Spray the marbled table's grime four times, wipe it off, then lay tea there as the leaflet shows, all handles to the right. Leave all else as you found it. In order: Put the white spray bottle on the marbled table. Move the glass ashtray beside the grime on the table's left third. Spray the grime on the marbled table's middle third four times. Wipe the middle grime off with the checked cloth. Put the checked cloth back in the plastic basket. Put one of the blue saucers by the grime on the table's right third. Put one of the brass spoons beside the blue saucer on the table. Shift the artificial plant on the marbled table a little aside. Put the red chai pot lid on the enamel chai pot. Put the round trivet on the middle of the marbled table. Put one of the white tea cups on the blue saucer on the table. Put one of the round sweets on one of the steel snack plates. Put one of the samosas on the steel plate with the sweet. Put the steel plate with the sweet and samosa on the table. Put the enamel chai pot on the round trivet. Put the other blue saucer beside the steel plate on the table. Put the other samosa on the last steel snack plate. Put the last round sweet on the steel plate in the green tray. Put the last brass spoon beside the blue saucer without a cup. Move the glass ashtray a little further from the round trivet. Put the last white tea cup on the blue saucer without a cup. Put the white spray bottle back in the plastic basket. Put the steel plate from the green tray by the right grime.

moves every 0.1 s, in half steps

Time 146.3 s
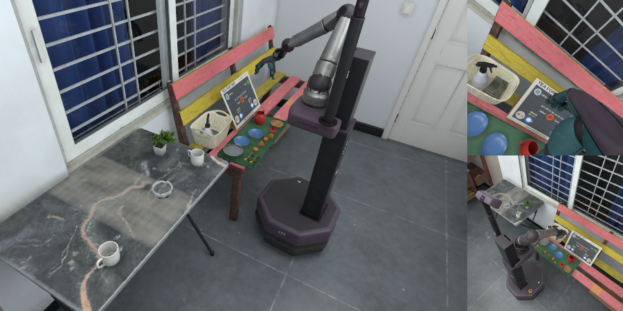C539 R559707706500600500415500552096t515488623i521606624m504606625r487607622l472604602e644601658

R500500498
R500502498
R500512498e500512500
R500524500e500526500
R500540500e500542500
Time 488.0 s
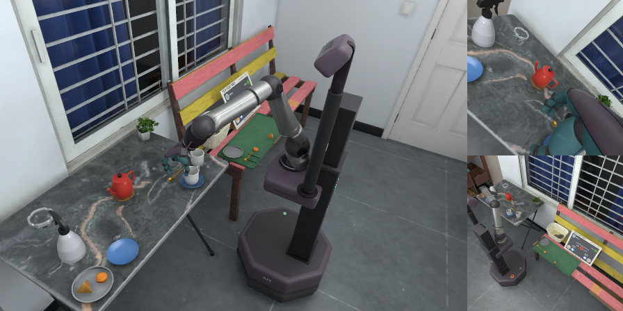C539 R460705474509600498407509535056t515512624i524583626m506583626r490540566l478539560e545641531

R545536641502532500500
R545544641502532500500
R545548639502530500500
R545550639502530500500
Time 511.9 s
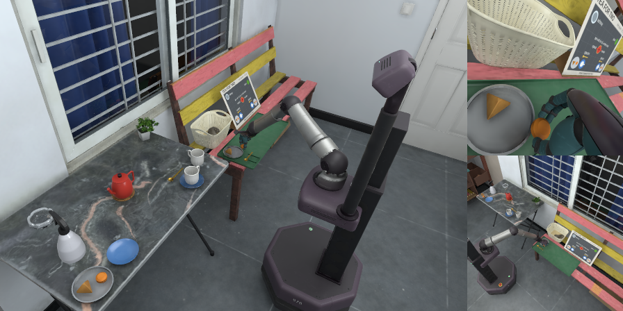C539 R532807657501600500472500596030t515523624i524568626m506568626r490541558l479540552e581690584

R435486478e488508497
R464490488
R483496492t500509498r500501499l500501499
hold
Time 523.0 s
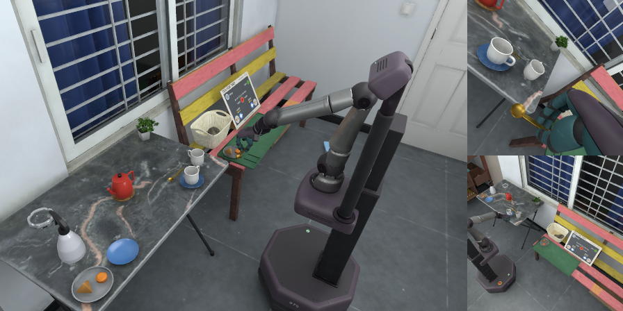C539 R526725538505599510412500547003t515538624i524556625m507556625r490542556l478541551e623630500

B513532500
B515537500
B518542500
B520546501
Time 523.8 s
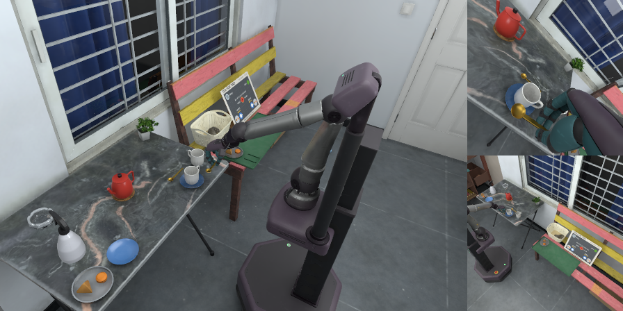C539 R490725509505599510412500547003t515537624i524556625m506555626r490543556l478542551e590630474

B527563500
B528565500
B528566501
B529567501
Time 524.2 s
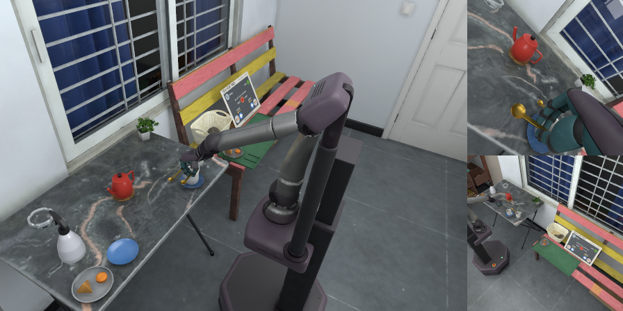C539 R466725489505599510412500547003t515537624i524556625m506555626r490543556l478542551e567630454

B529568500
B528567500
B528566500
B528565500
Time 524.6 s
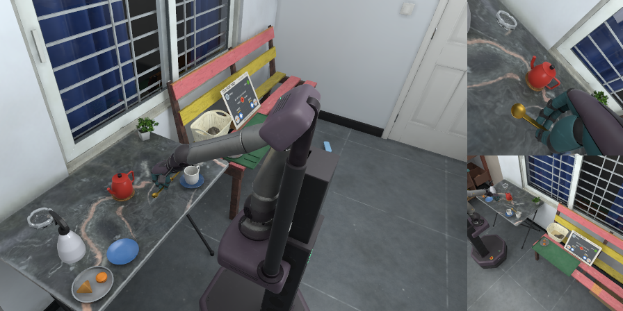C539 R442725469505599510412500547003t515537624i524556625m506555626r490543556l478542551e542630434

B527564500
B525561501
B524558501
B523555500
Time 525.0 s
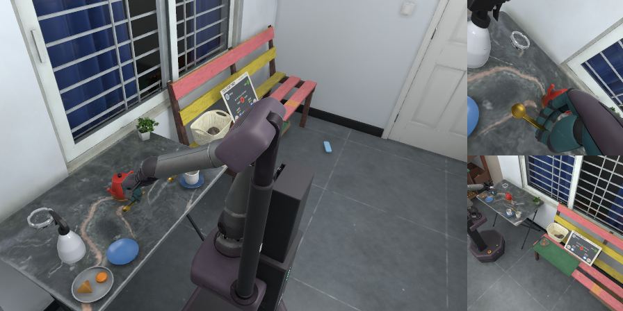C539 R420725451505599510411500546003t515537624i524556625m506555626r490543556l478542551e520630416

B522551500
B520546500
B518542500
B516537500
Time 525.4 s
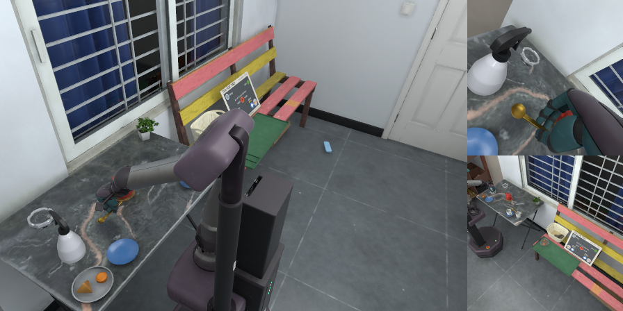C539 R405725439505599510411500546003t515537624i524556625m506555626r490543556l478542551e502630402

B514532500
B512527500
B509521500
B506515500
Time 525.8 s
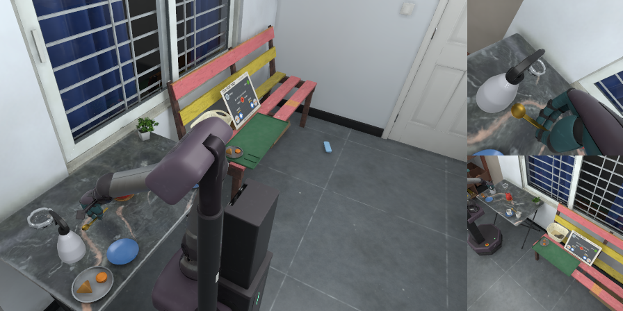C539 R394725430506599510411500546003t515537624i524556625m506555626r490543556l478542551e492630393

B504509500
hold
hold
hold
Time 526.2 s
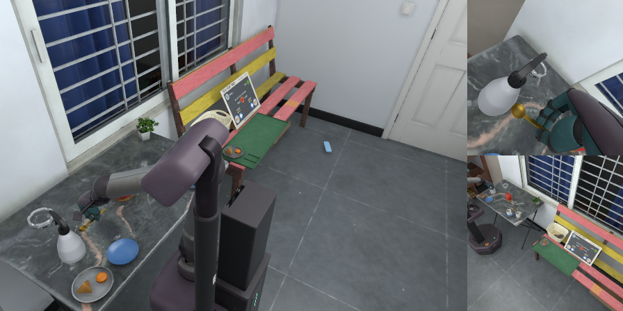C539 R393725429505599510411500547003t515537624i524556625m506555626r490543556l478542551e490630392

hold
hold
hold
R507520504
R512544509
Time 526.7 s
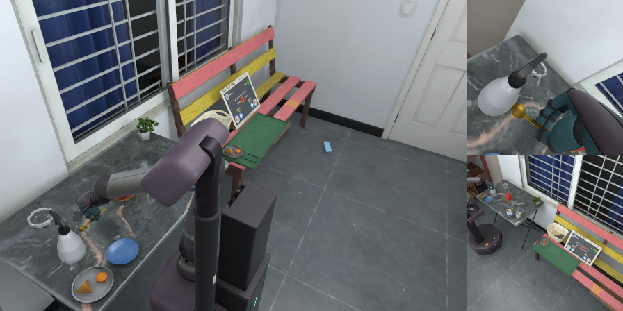C539 R393726429505599510411500546003t515537624i524556625m506555626r490543556l478542551e490630392

R520574513
R522594513
R519604508
R511604505498500502500e435504584
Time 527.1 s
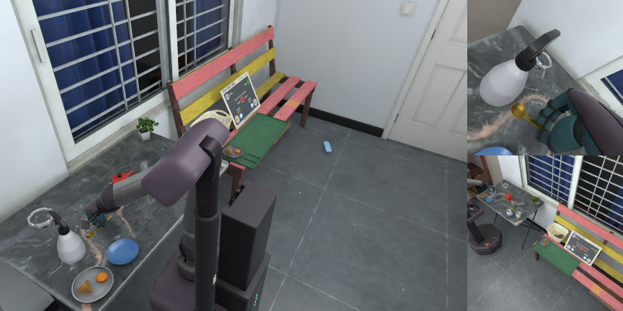C539 R396739431506599511412500547003t515537624i524556625m506555626r490543556l478542551e484630400

R506596499e427508574
R504586499
R502570498
R502554498
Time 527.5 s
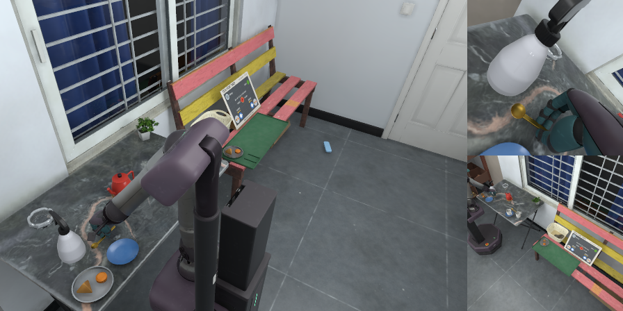C539 R396753431506599510412500547003t515537624i524556625m506555626r490543556l478542551e473631411

R500536498
hold
hold
R502502500
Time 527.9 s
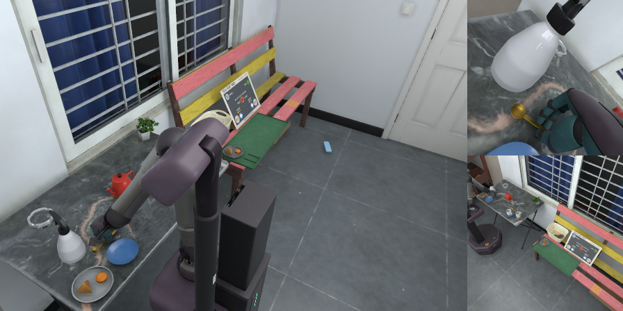C539 R396758431505599510412500547003t515537624i524555625m506555626r490543556l478542551e469633415

hold
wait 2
Rt501507498i499497499m500496498
Rt500501500i500499500m500499500
Rt500498500i500502500m500502500
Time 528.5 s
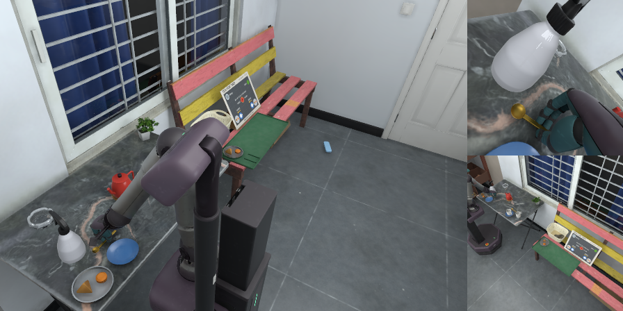C539 R396758431505599510412500547004t515537625i524556625m506556626r490543556l478542551e469633415

Rt500496500i500504500m500504500
Rt500493500i500508500m500508499r500499502l500499501
Rt500493500i500509500m500507499r500497503l501498503
Rt500493500i500509501m500504500r500498506l501498506
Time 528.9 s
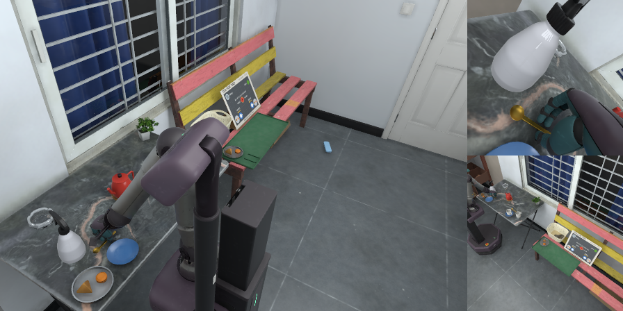C539 R396758431505599510412500547012t515534624i524560624m506561626r490542557l478542551e469633415

Rt500494500i500507501r500500504l500499504
R502490500m500499500r500500503
R502468500t500501500i500503501r500499505l500499504
R502442502t501508499i500498500m500497499r500499503l501499503
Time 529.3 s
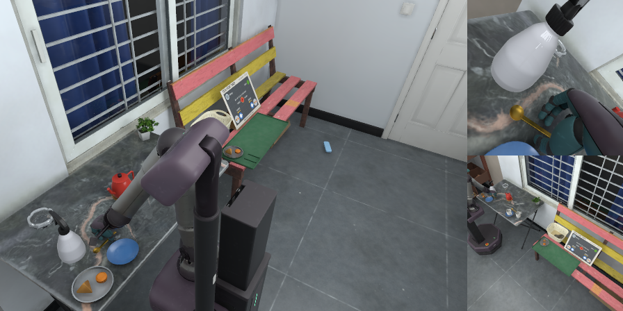C539 R396756431505599510412500547023t515527624i524568625m506563625r490540563l478540557e470632414

R502422500500498500500t501513498i499494499m500495498r500500499l501500500
R498412500t500501500i500496500m500501500r500500501l501500501
R489408504498496502500t499500500i500499500m499500500
R476412507495492503500t499494501m500503501l500500502
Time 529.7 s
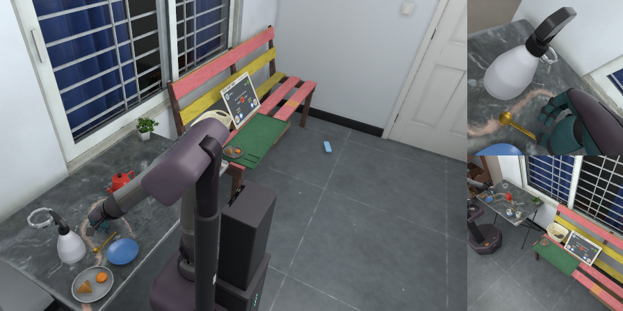C539 R396744431505599510411500546014t515534623i523563625m506562625r490540565l479539559e481630404

R448428513493490503500l500500501
R422446522493490503500t500497501
R399468529494490501500i500499500
R388482533495492503500e429516593
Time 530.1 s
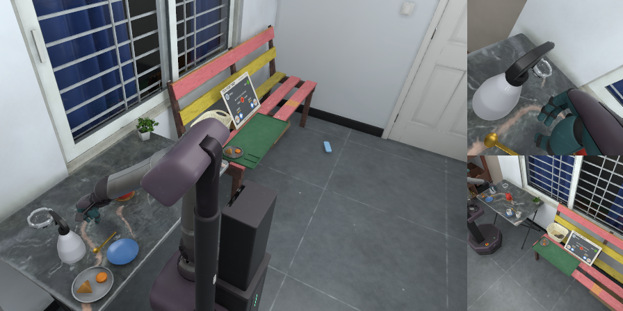C539 R386734434504600507409500542018t515530624i523564625m506563625r490540566l479539560e480630406

R380494535495492503500e417526601
R377500539495492503500
R373506540495492503500
R371510539495492503500
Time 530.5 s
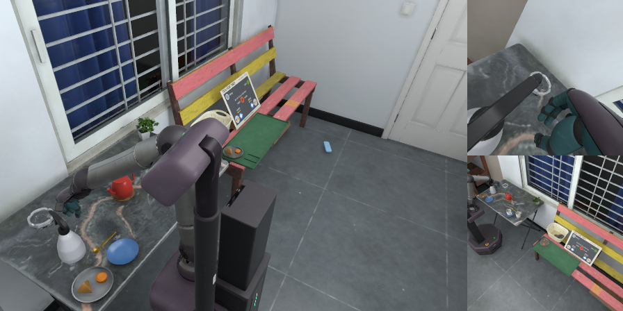C539 R366734440502600504407501538018t515530625i523563625m506563625r490540566l479539560e466635422

R371512539495494503500
R369512539497492503500
R371514539497492503500
R375514538497492503500e410578564
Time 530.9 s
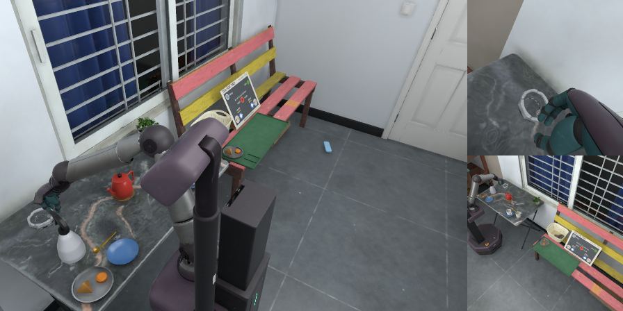C539 R345736446502600502406501534018t515530625i523563625m506563625r490540566l479539560e451644434

R393512532497494503500e423572553
R417508525497496503500
R450504516
hold
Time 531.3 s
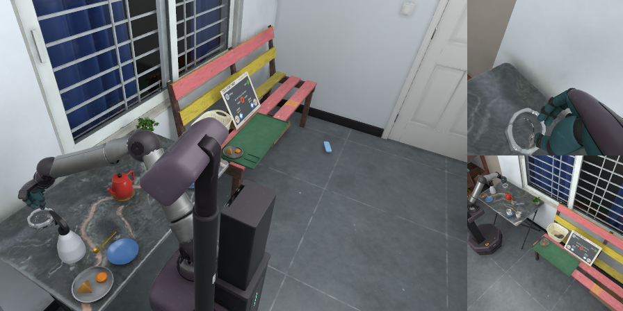C539 R331737450501600500405501531018t515530625i523563625m506563625r490540566l479539560e440654441

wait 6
R504498501
hold
hold
hold
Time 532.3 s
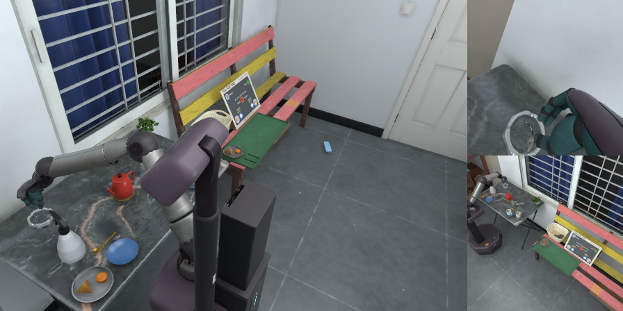C539 R329738451500600500405500531018t515530625i523563625m506563625r490540566l479539560e440655441

R502498500t500493500i500508500m500507500
Rt500481500i500519500m500519500
Rt500470500i500528501m500530500
R502498500t501468499i500532500m500536500
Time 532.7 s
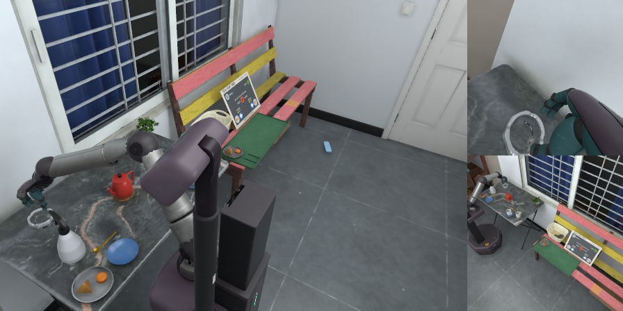C539 R329738451500600500405500531051t515514625i523580626m506580626r490540566l479539560e440655441

Rt501477499i500523499
Rt500485498
Ri500506499
Rt500497499
hold
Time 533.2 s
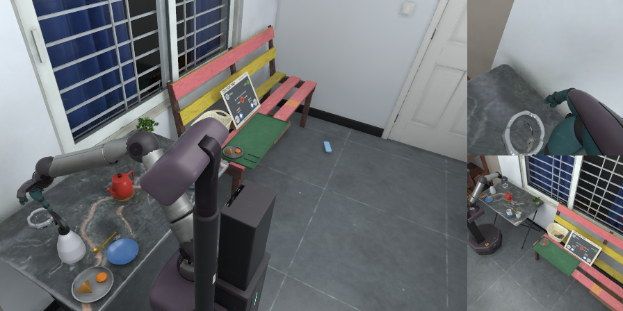C539 R329738451500600500405500531096t515489623i524605625m506606625r490540566l479539560e440655441

R502498500
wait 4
R502504500
R501526496
R502550492
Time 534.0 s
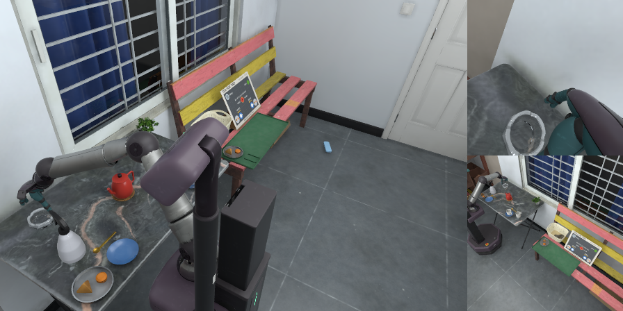C539 R329739451500600500405500531096t515488623i524606624m506606625r490540566l479539560e439655441

R502572492500498500500
R501580494
R503574497
R502558498
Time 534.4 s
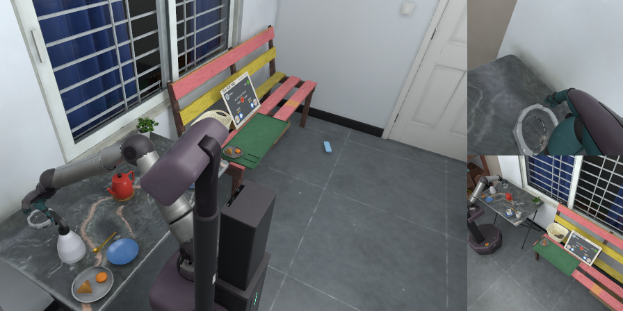C539 R329750450500600500405500530096t515488623i524606624m506606625r490540566l479539560e435658441

R502536498
hold
hold
hold
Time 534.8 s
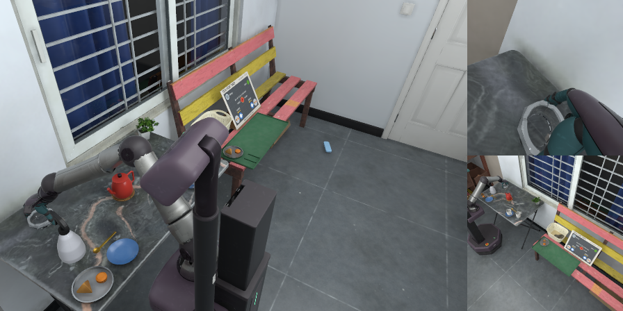C539 R329755450500600500405500530096t515488623i524606624m506606625r490540566l479539560e434659441

hold
Rt500508501i500494501m500495500
Rt500515501i500485501m500488500
Rt500509501i500490501m500488500
Rt500506500i500503500m500490500
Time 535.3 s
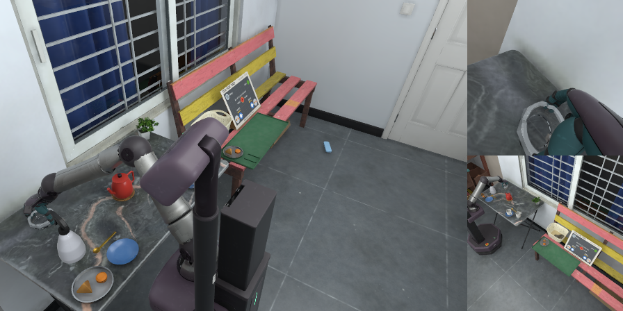C539 R329755450500600500405500530084t515497624i524596625m506597625r490540566l479539560e433660441

Rt500508501i500499501m500499500l500500499
Rt500516501i500493501m500497500r500500497l500500497
Rt500523501i499487501m500492500
Ri500490501m500490500r500500497l501500497
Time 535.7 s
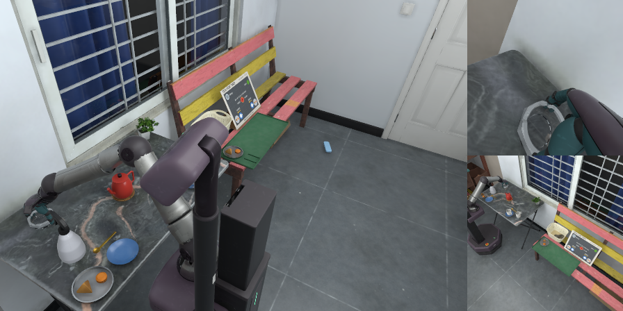C539 R329755449500600500405500530082t515500624i523597625m507598625r490540563l479539557e433660441

Rt501523500i499489501m499487500r500500497l501501497
Rr500500497
Rr500500497l500500498
Ri500489501r500500497l500500498
hold
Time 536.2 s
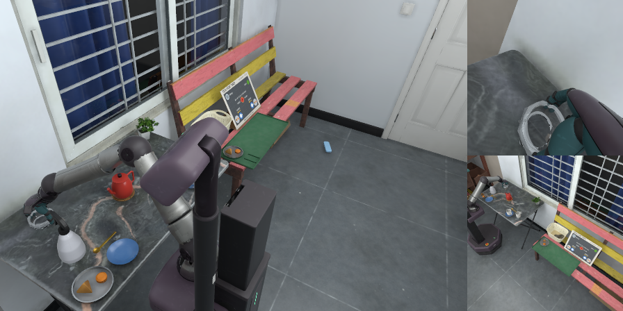C539 R329755450500600500405500530082t515500624i523597625m506598625r491540559l479540553e433660441

R502496500
R502488500t501522500r499501498l500501498
R500476498
R488462491
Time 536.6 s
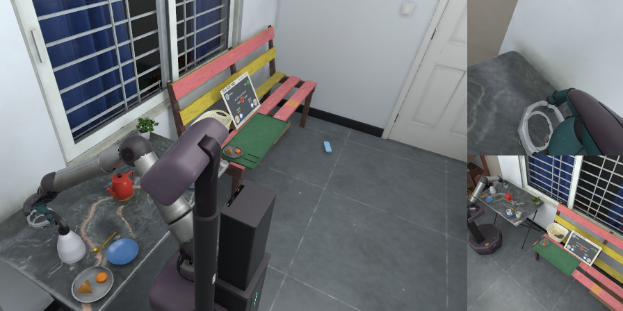C539 R329753449500600500405500530082t515500624i523597625m506598625r490541557l478541552e434659441

R468454479r500502499l500501499
R441456461
R418466445e445538478
R405472436
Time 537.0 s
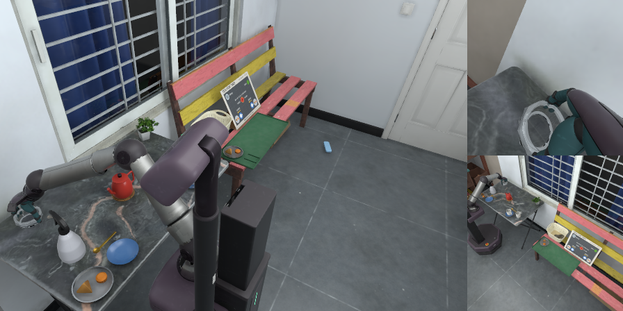C539 R321748445500600500405500530082t515500624i523597625m506598625r490542556l478542551e430661438

R402478434
R414482442
R430486454
R457490470
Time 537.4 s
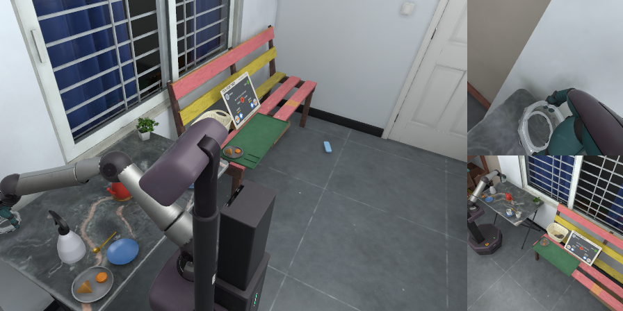C539 R306745435500600500405500530082t515500624i523597625m506598625r490542556l478542551e420669433

hold
R493494494
hold
hold
R502498500
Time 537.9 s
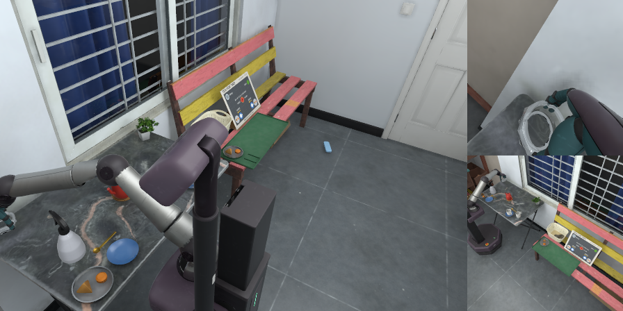C539 R304745433500600500405500530082t515500624i523597625m506598625r490542556l478542551e417671431

R502500500
R502514500
R502530500
R504540501
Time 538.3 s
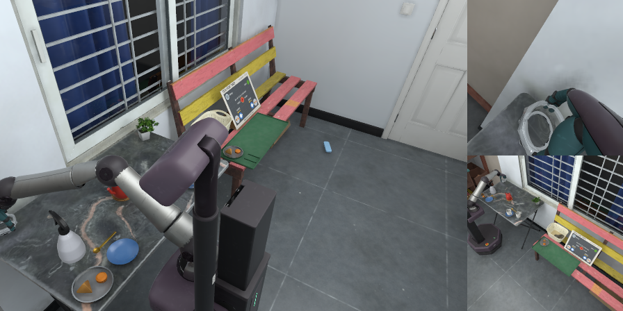C539 R303747433500600500405500530082t515500624i523597625m506598625r490542556l478542551e417672431

R504544501
R502536500
R502530500
R502520500
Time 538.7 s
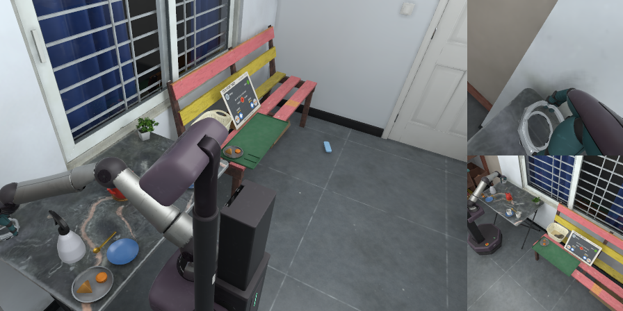C539 R304754433500600500405500530082t515500624i523597625m506598625r490542556l478542551e416674431

hold
hold
hold
hold
Rt500512501i500494501m500493500
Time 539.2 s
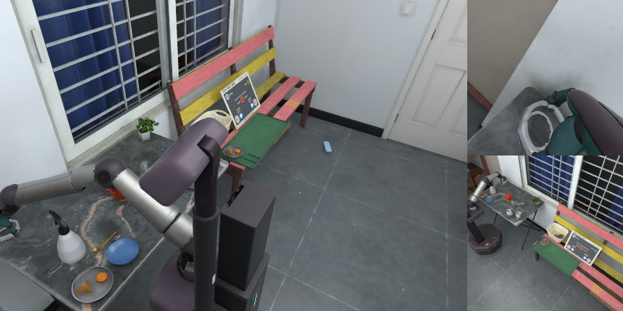C539 R304755433500600500405500530082t515500624i523597625m506598625r490542556l478542551e415675431

Rt500501500i500499500m500499500
Rt500498500i500502500m500502500
Rt500497500i500504500m500504500
Rt500491499i500505500m500508500r500499502l500499501
Rt500489498i500504500r500500504l500499504
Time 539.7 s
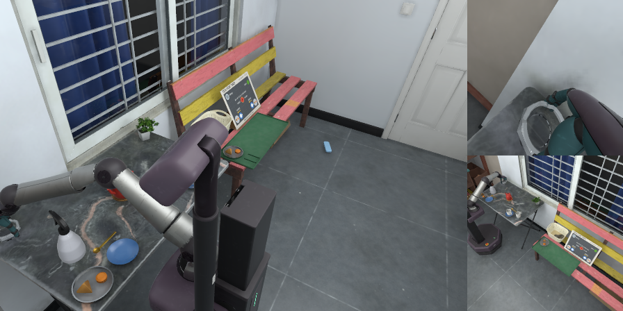C539 R304755433500600500405500530089t515497624i524600625m506601625r490542556l478542551e415675431

Ri500505499r500499503l500499503
Rt500496499r500499506l501499505
Rr500499505l500500503
Rt500501501l500500503
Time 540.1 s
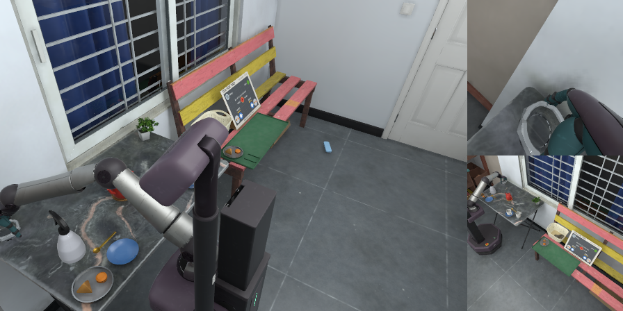C539 R304755433500600500405500530096t515487622i524606624m506606625r490540563l478540556e415675431

Rr500500502l500500502
Rr500500502
hold
Rl500500501
R502486500
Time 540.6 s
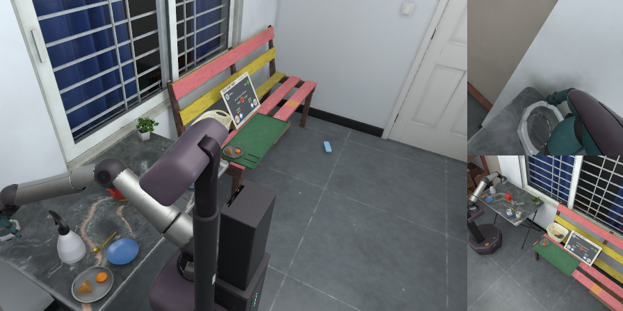C539 R304755433500600500405500530096t515488623i524606624m506606625r490541566l478540558e415675431

R502462500
R506428501500498502500l501499501
R513398505500490502500e529470519
R533390517500480500500
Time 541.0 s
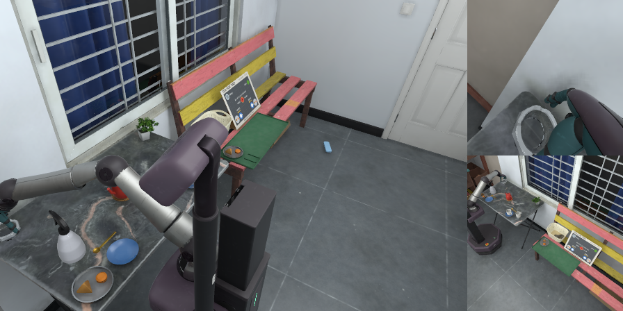C539 R304747433499600500404500529096t515488623i524606624m506606625r490541566l479539560e418671431

R568408535500472500500
R599432552500466500500
R620452561500464500500
R629464565500464500500
